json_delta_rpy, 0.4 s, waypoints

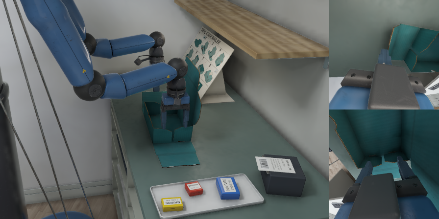R 517 -81 81, 2 0 -100, 100 -4 2, 73. L 529 265 74, 0 -15 -99, -6 -99 15, 0. Base. Camera 159 -1195 735, 24 86 -45, 97 -25 5

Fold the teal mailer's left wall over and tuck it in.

{"right": {"position": {"x": -1.9, "y": -0.7, "z": -11.5}, "rotation": {"roll": 0.1, "pitch": 0.7, "yaw": 0.3}}, "left": {"position": {"x": 0.3, "y": -37.6, "z": -6.2}, "rotation": {"roll": -0.9, "pitch": 0.2, "yaw": 0.0}}, "base": {"forward": -0.5, "left": -0.5, "turn_left": 0.0}}
